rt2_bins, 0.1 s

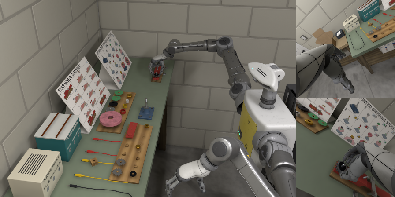R 520 -771 66, 2 2 -100, 98 -18 2, 37, tips 14 25 134, 26 78 135, 7 78 135, -11 43 67. L 461 401 202, 0 0 -100, -100 0 0, 104, tips 9 10 133, 25 -112 135, 7 -113 135, -11 -113 131. Base. Camera 610 1180 1083, -1 -85 -53, -100 2 0

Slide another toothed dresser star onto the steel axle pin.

0 128 128 128 128 128 128 164 128 128 128 128 128 128 128 128 128 128 128 128 128 128 128 128 128 128 0 128 128 128 128 128 128 128 128 128 128 128 128 128 128 128
